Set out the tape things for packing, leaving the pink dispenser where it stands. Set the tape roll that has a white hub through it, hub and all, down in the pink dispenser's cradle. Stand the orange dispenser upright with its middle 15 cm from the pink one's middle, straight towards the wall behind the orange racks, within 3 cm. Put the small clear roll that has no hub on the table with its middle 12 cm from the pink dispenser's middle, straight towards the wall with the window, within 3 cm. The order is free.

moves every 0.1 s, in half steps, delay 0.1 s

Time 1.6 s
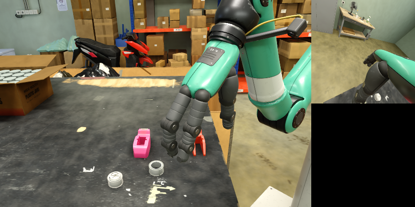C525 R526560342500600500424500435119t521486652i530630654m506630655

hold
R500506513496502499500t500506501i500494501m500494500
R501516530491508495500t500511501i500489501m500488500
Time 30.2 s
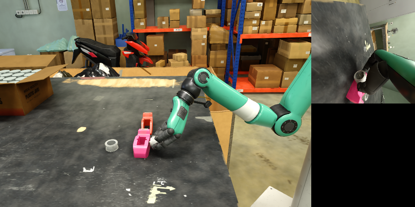C525 R501617424433571520488516402025t522526653i522587655m509555581

Rm500501498
R498496499
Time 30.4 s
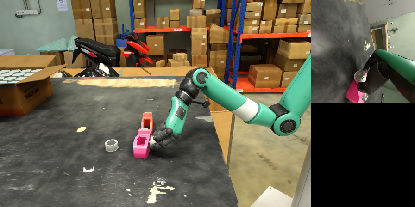C525 R500617424433572520488516402025t522526653i522587655m509555580

R502482501
R504466499t500506499i501494499
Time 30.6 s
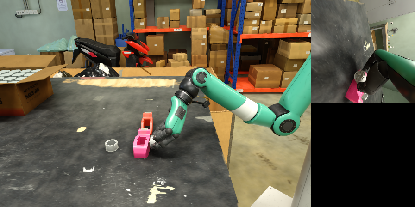C525 R500615424433571520488516402025t522526653i522587655m509556580

R497454501t500504500i501497500m500499501
R485450502i500497500m500499503
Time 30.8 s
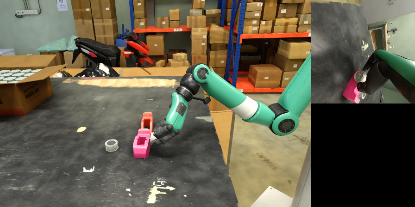C525 R500610424433571520488516402025t522526653i523587655m509556580

R465466504m500499504
R450488505t500503499i500496499
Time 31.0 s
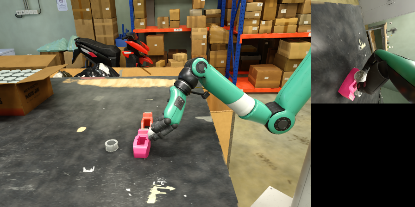C525 R497606424433571520488516402025t522526654i522588655m509555582

R452502506
R468506503
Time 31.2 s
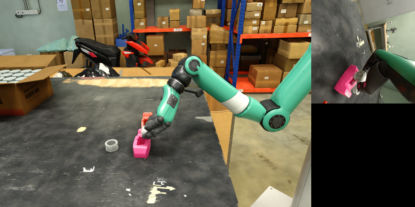C525 R491606425433572520488516402025t522525653i522587655m509555583

R483506501t500505499i501495499m500500501
Rt500506499m500501500
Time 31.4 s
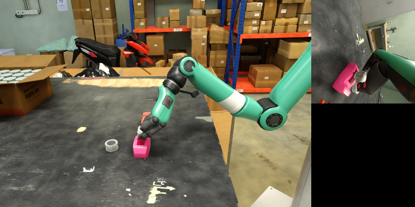C525 R489607425433572520488516402025t522525653i522587655m509555584

Rt500507499i501494499m500500499
Rm500500497
Rt500507499i501493499m500500497
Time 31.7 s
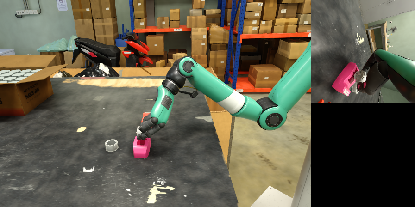C525 R489607425433572520488516402025t522526653i523587655m509555583

R501508498m500501497
R501516498500498500500m500501498
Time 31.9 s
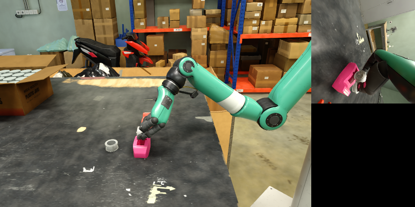C525 R489607425433571520488516402025t522526653i523587655m509555581

R501520498
R500520500
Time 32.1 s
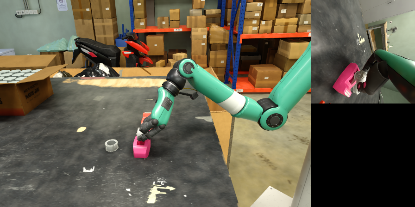C525 R489609425433572520489516402025t522526653i523587655m509556580

R500518500
R500514500
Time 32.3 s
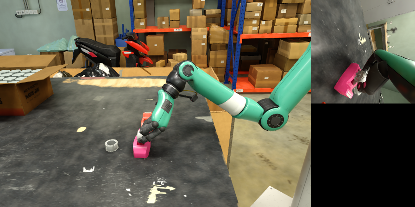C525 R489611425433572520489516402025t522526653i523587655m509556579

hold
hold
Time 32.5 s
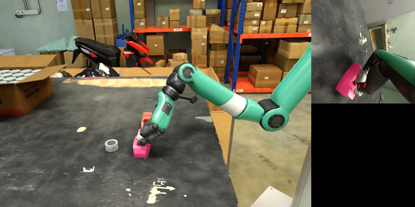C525 R489613425433572520489516402025t522526653i523587655m509556579

hold
R500500500t500504500i500497500
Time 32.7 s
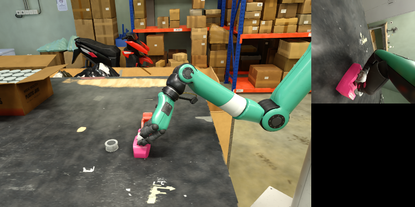C525 R489613425433572520489516402025t522526653i523587655m509556579

Rt501500500i500499500
Rt500499500i500501500
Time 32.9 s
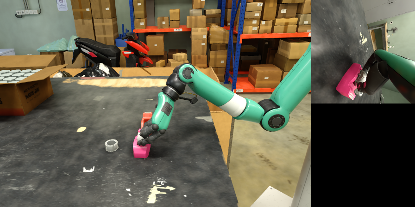C525 R489613425433572520489516402025t521526653i522587655m509556579

Rt500498500i500501500
Rt500498500i500502500
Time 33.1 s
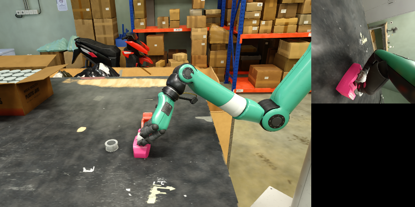C525 R489613425433572520489516402026t522525653i522587655m509556579

Rt500497500i500503500
Rt500492500i499510500m500499506
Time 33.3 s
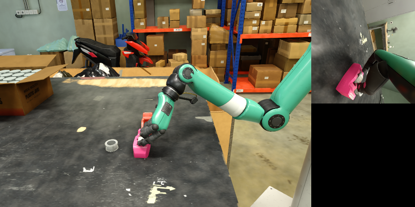C525 R489613425433572520489516402028t521524653i522589655m509556579

Rt500487500i499515499m500498509
Rt500487500i499515499m500498509
